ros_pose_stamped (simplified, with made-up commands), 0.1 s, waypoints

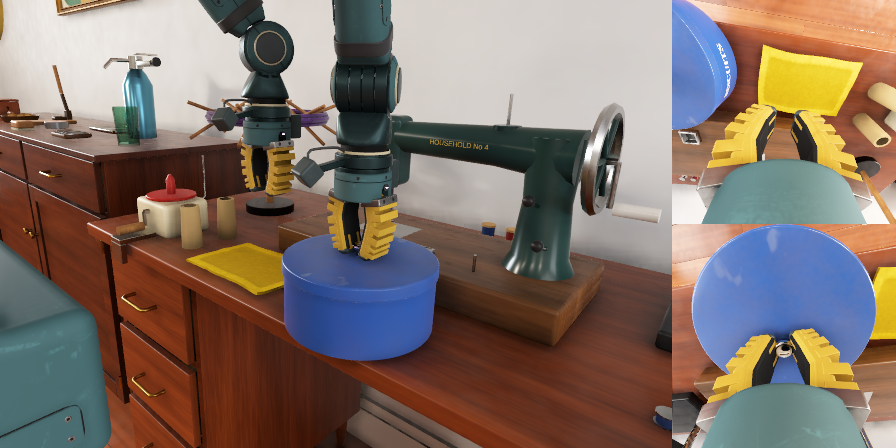R 523 -112 106, 0 0 -100, 0 100 0, 14. L 539 85 152, 0 0 -100, 2 100 0, 20. Camera 90 -449 299, 72 63 -29, 66 -75 2
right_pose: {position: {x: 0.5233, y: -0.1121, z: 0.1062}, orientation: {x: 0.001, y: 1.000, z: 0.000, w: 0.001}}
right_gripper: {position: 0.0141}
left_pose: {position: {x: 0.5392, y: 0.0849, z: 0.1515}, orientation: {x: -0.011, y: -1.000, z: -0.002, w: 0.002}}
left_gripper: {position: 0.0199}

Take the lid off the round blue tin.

right_pose: {position: {x: 0.5232, y: -0.1121, z: 0.1120}, orientation: {x: 0.000, y: 1.000, z: 0.000, w: 0.000}}
right_gripper: {position: 0.0033}
left_pose: {position: {x: 0.5390, y: 0.0849, z: 0.1515}, orientation: {x: -0.011, y: -1.000, z: -0.002, w: 0.002}}
left_gripper: {position: 0.0179}
